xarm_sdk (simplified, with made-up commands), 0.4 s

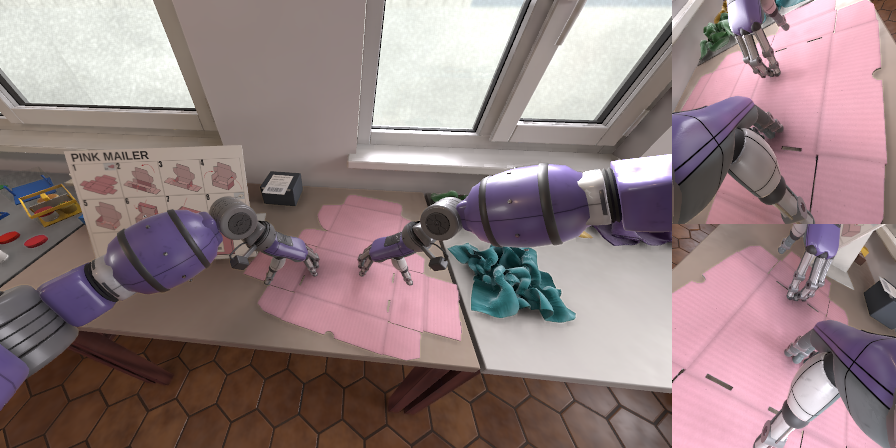R 497 -123 825, -4 -13 -99, 35 93 -13, 96, tips 15 -12 123, 21 106 124, 5 104 125, -13 107 122. L 497 113 825, -4 12 -99, -33 93 13, 96, tips 15 12 123, 21 -106 124, 5 -106 125, -13 -107 122. Base. Head 0 43. Camera 173 1 1307, 73 0 -68, 0 -100 0
right.set_servo_cartesian([496.5, -122.6, 825.3, -172.2, 0.4, 159.5])
right.set_gripper_position(850)
right.move_thumb(15.0, -12.1, 123.0)
right.move_index(21.1, 105.7, 124.2)
right.move_middle(4.7, 104.3, 125.5)
right.move_ring(-12.5, 106.7, 121.6)
left.set_servo_cartesian([497.2, 112.8, 824.7, 172.6, 0.0, -160.3])
left.set_gripper_position(850)
left.move_thumb(15.1, 12.1, 123.0)
left.move_index(21.1, -105.7, 124.2)
left.move_middle(4.7, -106.1, 125.0)
left.move_ring(-12.5, -106.9, 121.6)
base.move(0.0, 0.0, 0.0)
head.move(0.1, 43.1)

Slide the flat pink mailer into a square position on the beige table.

right.set_servo_cartesian([496.6, -122.8, 866.6, -171.9, 0.2, 159.6])
right.move_thumb(14.9, -12.0, 123.1)
right.move_index(21.1, 105.6, 124.3)
right.move_middle(4.1, 106.7, 125.5)
right.move_ring(-12.6, 106.7, 121.6)
left.set_servo_cartesian([497.2, 112.8, 867.3, 172.0, -0.1, -160.3])
left.move_thumb(15.1, 12.0, 123.1)
left.move_middle(3.5, -105.4, 125.5)
